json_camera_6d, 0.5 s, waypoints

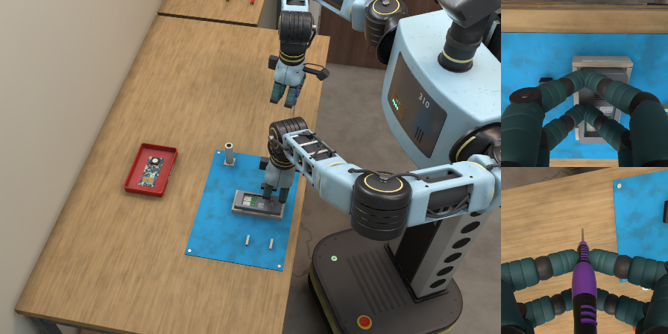R 90 -164 1378, -3 64 77, -36 71 -61, 3, tips 18 -10 107, 19 9 107, -19 5 109, -19 -5 109. L 59 65 1337, -9 60 80, -19 77 -61, 0, tips 19 5 130, 19 -4 131, -19 -5 130, -19 4 130. Base. Camera 1135, 0 -62 -79
{"right": {"position": [0.090, -0.164, 1.378], "rotation": [0.934, 0.291, -0.205, -0.355, 0.712, -0.606], "gripper": 0.003, "thumb": [0.018, -0.010, 0.107], "index": [0.019, 0.009, 0.107], "middle": [-0.019, 0.005, 0.109], "ring": [-0.019, -0.005, 0.109]}, "left": {"position": [0.059, 0.065, 1.337], "rotation": [0.977, 0.208, -0.040, -0.190, 0.773, -0.605], "gripper": 0.000, "thumb": [0.019, 0.005, 0.130], "index": [0.019, -0.004, 0.131], "middle": [-0.019, -0.005, 0.130], "ring": [-0.019, 0.004, 0.130]}, "base": [0.000, 0.000, 0.000]}

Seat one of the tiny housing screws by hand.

{"right": {"position": [0.090, -0.164, 1.378], "rotation": [0.934, 0.291, -0.205, -0.355, 0.712, -0.606], "gripper": 0.000, "thumb": [0.018, 0.000, 0.099], "index": [0.026, -0.006, 0.093], "middle": [-0.019, -0.013, 0.092], "ring": [-0.019, 0.013, 0.092]}, "left": {"position": [0.059, 0.063, 1.334], "rotation": [0.977, 0.211, -0.038, -0.191, 0.771, -0.607], "gripper": 0.000, "thumb": [0.019, -0.017, 0.116], "index": [0.019, 0.031, 0.104], "middle": [-0.019, 0.028, 0.105], "ring": [-0.019, -0.029, 0.105]}, "base": [0.000, 0.000, 0.000]}
